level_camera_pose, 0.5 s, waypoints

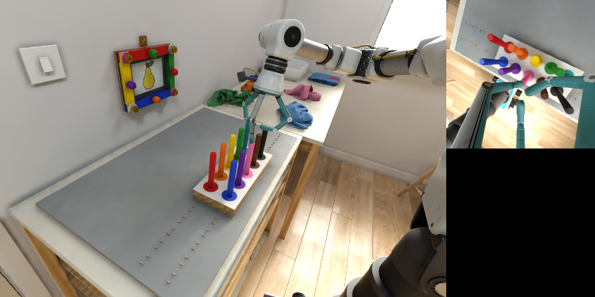R 119 356 586, -16 96 -22, 53 27 80, 9, tips 0 2 197, 13 8 146, -14 8 146. Base. Camera 529, 5 56 83, 100 -9 0
R530589397484596478553527580009t500500500i500500500m500500500 B500500500

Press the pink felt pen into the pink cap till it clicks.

R518585404485597478554526580008t500498504m500500501
